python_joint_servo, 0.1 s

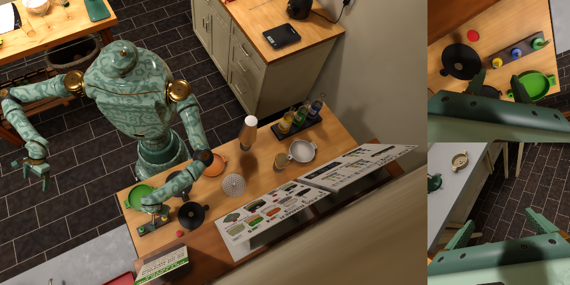R joints 86 77 -88 126 71 -91 -73, 478 -399 201, 58 -27 -77, -41 -91 1, 110. L joints 78 30 -74 79 112 -116 -102, 547 193 128, 0 2 -100, -10 -99 -2, 54. Torso joints 375. Base. Camera 790 476 1444, -44 -5 -90, -11 99 0
right.servo_j([1.493, 1.352, -1.541, 2.205, 1.244, -1.586, -1.279])
right.gripper.move(0.110)
left.servo_j([1.353, 0.530, -1.286, 1.371, 1.952, -2.025, -1.777])
left.gripper.move(0.054)
torso.move(0.375)
base.move(0.000, 0.000, 0.000)

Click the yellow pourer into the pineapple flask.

left.servo_j([1.335, 0.531, -1.282, 1.363, 1.929, -2.008, -1.796])
left.gripper.move(0.051)
